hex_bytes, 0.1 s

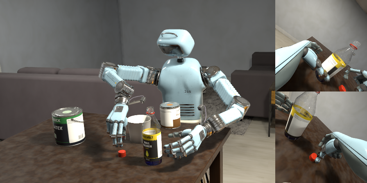R -110 573 1386, 0 100 0, -24 0 -97, 58, tips 16 52 128, 25 126 127, 6 126 127, -10 63 72, -21 61 63. L 92 552 1289, -96 19 20, 20 0 98, 108, tips 16 -23 126, 25 -155 127, 6 -155 127, -11 -156 122, -28 -156 103. Camera 1531, -2 25 97, 100 7 0

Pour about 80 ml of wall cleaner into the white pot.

8008008008008008007678008008008008008008008008008008008008008008007FD80082180080080002A8007E080080082080080082080080082080080081380D
